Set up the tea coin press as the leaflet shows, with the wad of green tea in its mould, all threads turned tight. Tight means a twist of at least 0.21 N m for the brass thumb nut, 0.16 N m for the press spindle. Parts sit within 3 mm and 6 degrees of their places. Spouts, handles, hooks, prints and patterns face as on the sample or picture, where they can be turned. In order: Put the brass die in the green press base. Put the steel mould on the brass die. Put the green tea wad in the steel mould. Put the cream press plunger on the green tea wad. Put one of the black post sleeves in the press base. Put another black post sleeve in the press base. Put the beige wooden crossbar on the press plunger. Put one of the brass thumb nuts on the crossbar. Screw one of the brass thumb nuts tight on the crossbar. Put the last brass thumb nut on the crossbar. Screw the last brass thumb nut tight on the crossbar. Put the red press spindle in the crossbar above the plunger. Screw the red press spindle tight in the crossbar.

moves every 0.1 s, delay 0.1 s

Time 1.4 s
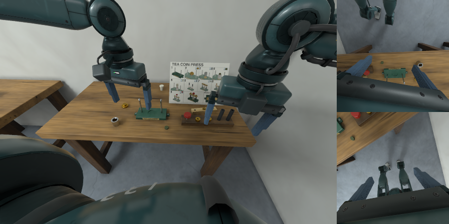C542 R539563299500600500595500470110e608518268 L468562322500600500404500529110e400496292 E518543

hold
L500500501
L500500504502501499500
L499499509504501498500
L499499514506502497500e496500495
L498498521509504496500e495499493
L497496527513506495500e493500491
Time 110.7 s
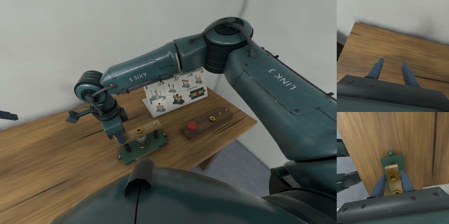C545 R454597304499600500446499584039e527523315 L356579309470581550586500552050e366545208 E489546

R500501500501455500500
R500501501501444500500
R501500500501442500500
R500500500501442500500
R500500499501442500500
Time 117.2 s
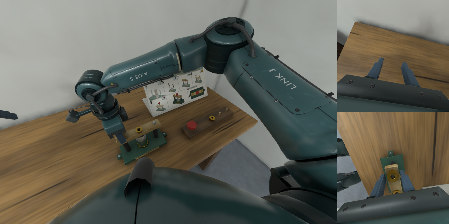C545 R455596304498600500445499583039e528523316 L356578309470581550586500552050e366545208 E489546

R500500500501453500500
R500500500501447500500
R500500500501446500500
R500500500501445500500
R501501500501446499500
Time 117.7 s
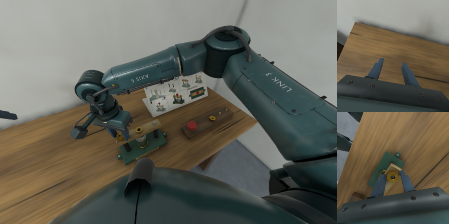C545 R454596304498600500401498512039e528526317 L356578309470581550586500552050e366545208 E489546

R500500500501446499500
R500500500501445500500
R500500500500446500500
R500500500501446500500
R500500500501446500500
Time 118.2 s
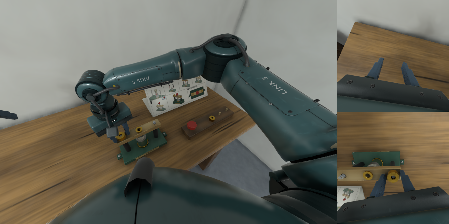C545 R454596304499600500434499425039e529530318 L356578309470581550586500552050e366545208 E489546

R500500500501446500500
R500500501501446500500
R500500500501447500500
R500500500501446499500
R500500500501445499500
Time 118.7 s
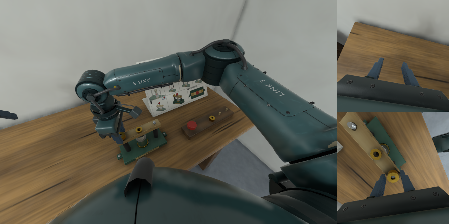C545 R454596304498600500525501403039e529532318 L356578309470581550586500552050e366545208 E489546

R500500500500446500500e499500500
R500500500500446500500
R500500501501447500500
R500501500501447500500
R500500500501446500500
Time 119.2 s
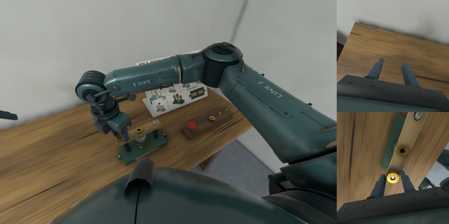C545 R454597304498600500594502465039e529534318 L356579309470581550586500552050e366545208 E489546

R500500500501445500500
R500500500501445500500
R500500500501446499500
R500500500501447499500
R500500500500458500500
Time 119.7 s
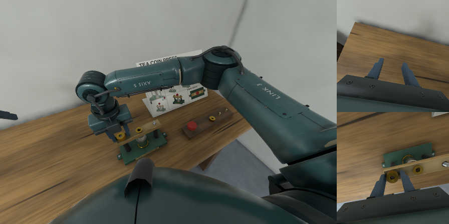C545 R454597304499600501581501558039e529536318 L356579309470581550586500552050e366545208 E489546

R500500500500478500500
hold
hold
R500500500500500500485
hold
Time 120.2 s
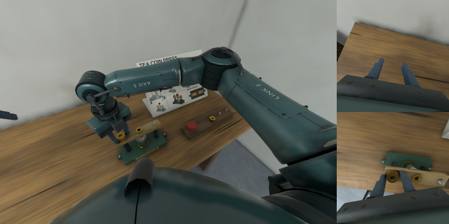C545 R454597304499600500561501579039e529536318 L356579309470581550586500552050e366545208 E489546

hold
hold
hold
hold
R501500501500512500493
R501500501500534500504
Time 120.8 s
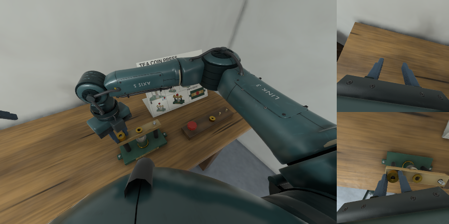C545 R454597304498600500562501579029e529536319 L356579309470581550586500552050e366545208 E489546

R501500501499550500500
R501500501499556500500
R501500501499556500500
R501500501499557500500
R501500501499556500500
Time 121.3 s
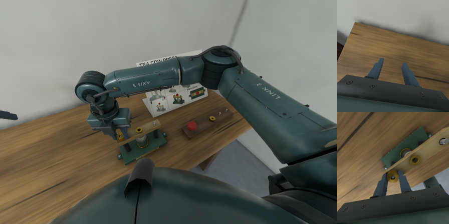C545 R454597304499600500600501502029e529536318 L356579309470581550586500552050e366545208 E489546

R501500501500557500500
R501500501500557500500
R501500501500557500500
R501500501499556500500
R501500501499557500500e499492499
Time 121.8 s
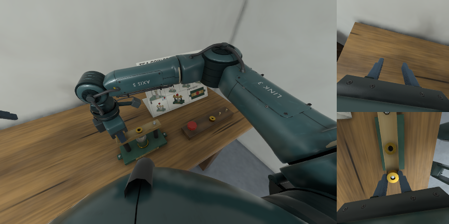C545 R454597304499600500556501417029e529534318 L356579309470581550586500552050e366545208 E489546

R501500501499557500500
R501500501500557500500
R501500501499556500500
R501500501499557500500
R500500501499556500500
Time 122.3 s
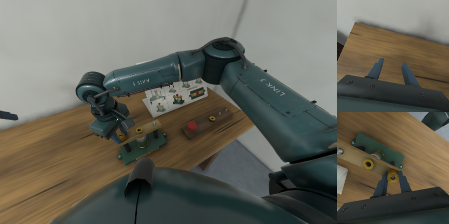C545 R454597304498600500460500408029e529531318 L356579309470581550586500552050e366545208 E489546

R500500501499557500500
R500500501499557500500
R500500501499556501500
R500500501500556501500
R500500501499556500500
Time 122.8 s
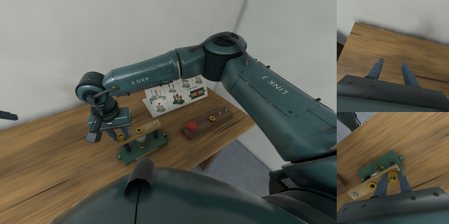C545 R454597304499600500401499485029e528529317 L356579309470581550586500552050e366545208 E489546

R500500501499556500500
R500500500499556500500
R500500500500550500500
R500500500500538501500
R500500500500525501500
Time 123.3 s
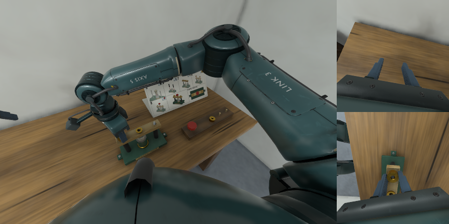C545 R454597304499600500429499570030e528525316 L356579309470581550586500552050e366545208 E489546

R500500500500516501500
R500500500500509500500
R500500500500505500500
hold
hold
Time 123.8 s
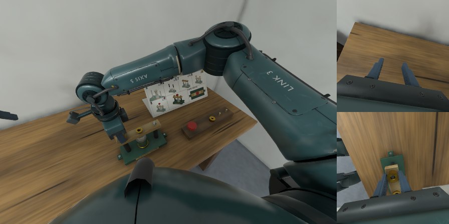C545 R455597304499600500445499584029e528524316 L356579309470581550586500552050e366545208 E489546

R500500500500500500510
hold
hold
hold
R500500500500497500500
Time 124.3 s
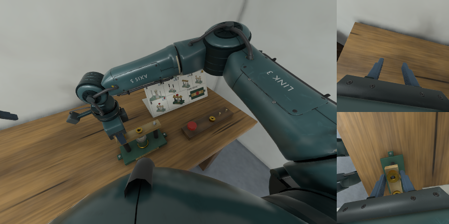C545 R455597304499600500445499584039e528524316 L356579309470581550586500552050e366545208 E489546

R500500500500481500500
R500500500501462500500
R500500500501452500500
R500500500501450500500
R500500500501450500500
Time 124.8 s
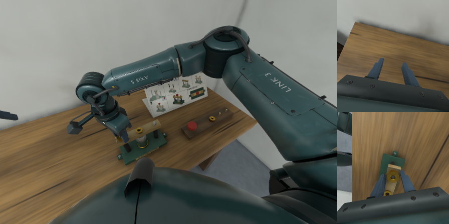C545 R454597304499600500410499544039e528526317 L356579309470581550586500552050e366545208 E489546

R500500500501453500500
R500500500500470500500
R500500500500488500500
hold
R500500500500500500461
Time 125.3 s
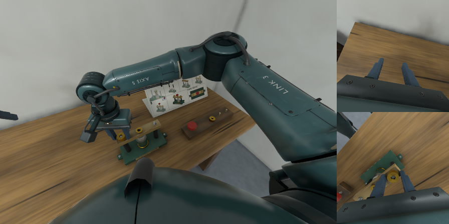C545 R455597304498600500400498491039e529529317 L356579309470581550586500552050e366545208 E489546

hold
hold
hold
R500500500500504500500
R500500500500524500500
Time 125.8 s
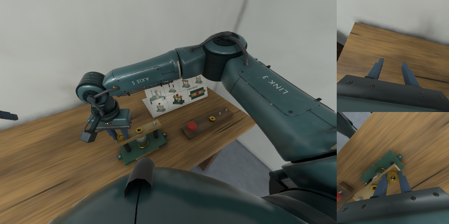C545 R454597304498600500400498492029e528529317 L356579309470581550586500552050e366545208 E489546

R500500500499545500500
R500500500499557500500
R500500500499556501500
R500500501500547501500
R500500500500533501500
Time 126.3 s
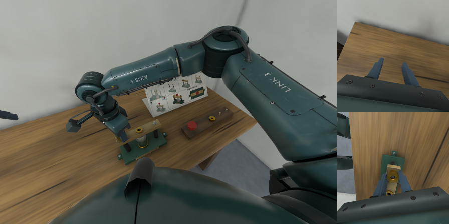C545 R454597304499600500425499566029e528526316 L356579309470581550586500552050e366545208 E489546

R500500500500519501500
R500500500500513500500
R500500500500508500500
R500500500500505500500
hold
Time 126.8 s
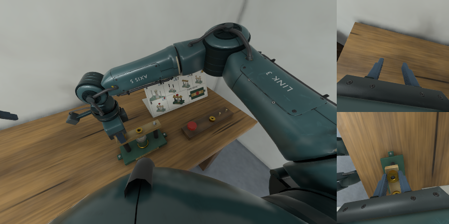C545 R454597304499600500444499583029e528525316 L356579309470581550586500552050e366545208 E489546

hold
R500500500500501500513
hold
hold
hold
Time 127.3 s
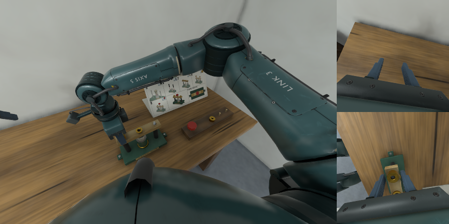C545 R454597304499600500446499584042e528525316 L356579309470581550586500552050e366545208 E489546

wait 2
R500492500
R501483500500499500500
R502475501500492500500
R506472502500484500513
R516476507500479500500
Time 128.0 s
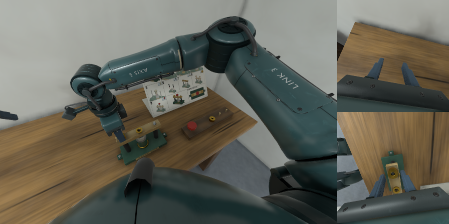C545 R455591304499600500442499582042e529522316 L356579309470581550586500552050e366545208 E489546

R529485512500476500500
R540494517501472500500
R547500519501468499500
R550504520500466499500
R551506521500466499500
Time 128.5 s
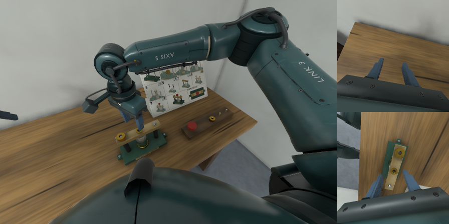C545 R470584311499600501412499547055e546520319 L356579309470581550586500552050e366545207 E489546

R551507521501466499500e550506499
R551507521501466499500
R549507520500466499500
R550509521500466499500
R550509521501466499500
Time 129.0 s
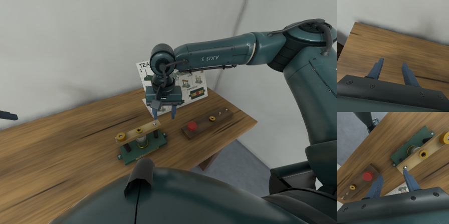C545 R497588322499600501401499488055e572525319 L356579309470581550586500552050e366545208 E489546

R550509520501466499500
R550509520500465500500
R550510520500465500500
R550510521500465500500e534508479
R549511521501466499500e532507478
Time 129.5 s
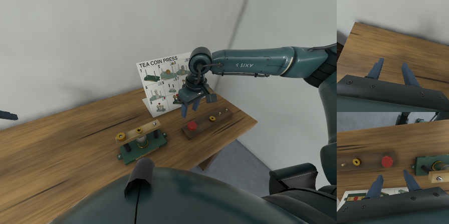C545 R523592333499600501426500433055e595532311 L356579309470581550586500552050e366545207 E489546

R549512521501466500500e527508479
R549513519500466500500
R545515518500468500500
R538517516501470500500
R527522512501474500500
